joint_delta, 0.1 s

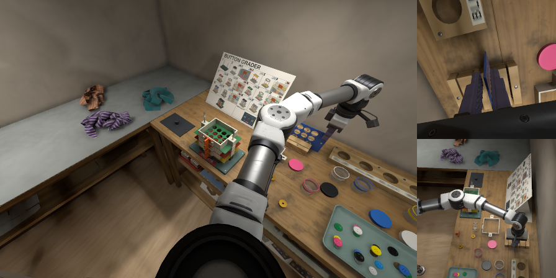R joints 11 94 90 50 87 93 63, 793 -398 107, 0 0 -100, -84 55 0, 13. Torso joints 602. Base. Head 10 47. Camera 248 13 593, 67 11 -73, 17 -99 0

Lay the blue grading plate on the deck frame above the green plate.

R500500500500500500500487 E501500
